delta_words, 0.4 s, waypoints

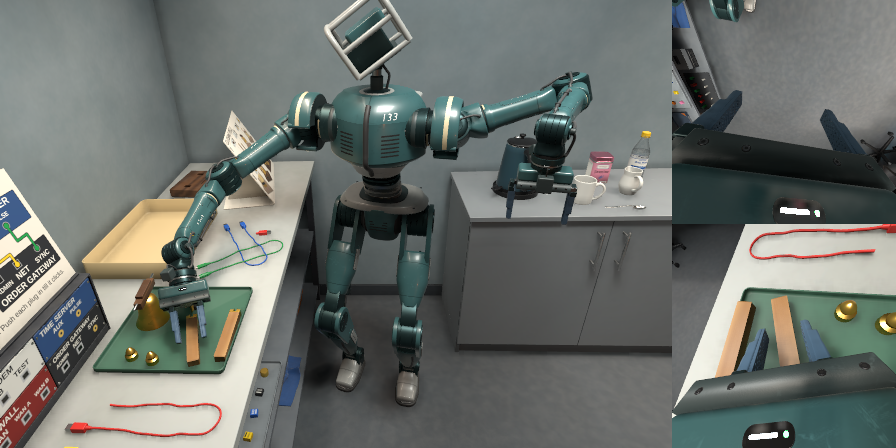R -369 715 778, 22 66 -72, -96 1 -29, 46. L 451 514 927, 0 100 0, 95 0 -32, 110. Base. Camera 750, -2 49 87, 100 4 0

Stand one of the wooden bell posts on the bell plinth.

R down 14 B500500500
